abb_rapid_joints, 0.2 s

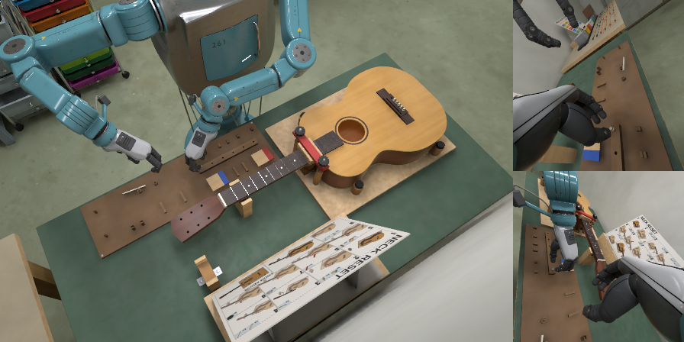R joints 118 104 -105 122 103 -63 -24, 366 -401 204, 0 0 -100, 77 64 0, 41, tips 15 19 125, 24 74 126, 6 74 125. L joints 72 -17 -91 77 42 -61 40, 359 -254 64, 0 0 -100, -50 87 0, 18, tips 15 -31 124, 24 -63 125, 6 -64 125. Torso joints 316. Base. Camera 919 -389 1089, -38 24 -89, 52 85 0
T_ROB_R: MoveAbsJ [117.7,103.5,-104.7,121.7,102.9,-62.9,-23.9], vmax, fine, tool0;
T_ROB_R: g_MoveTo 40.5;
T_ROB_R: Set_thumb [14.9,18.9,124.6];
T_ROB_R: Set_index [24.3,74.4,125.7];
T_ROB_R: Set_middle [6.3,74.3,125.5];
T_ROB_L: MoveAbsJ [71.6,-17.2,-91.0,77.2,42.2,-61.0,40.2], vmax, fine, tool0;
T_ROB_L: g_MoveTo 17.6;
T_ROB_L: Set_thumb [14.8,-30.9,124.5];
T_ROB_L: Set_index [23.7,-63.2,125.2];
T_ROB_L: Set_middle [6.2,-63.6,125.0];
Set_torso [316.2];
Set_base [0.0,0.0,0.0];

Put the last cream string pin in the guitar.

T_ROB_R: Set_thumb [14.7,18.9,124.6];
T_ROB_R: Set_middle [6.3,74.4,125.0];
T_ROB_L: MoveAbsJ [71.1,-17.1,-91.4,76.9,41.8,-60.5,40.2], vmax, fine, tool0;
T_ROB_L: Set_thumb [15.0,-30.7,124.5];
T_ROB_L: Set_index [23.7,-63.3,125.2];
T_ROB_L: Set_middle [6.2,-63.7,124.9];
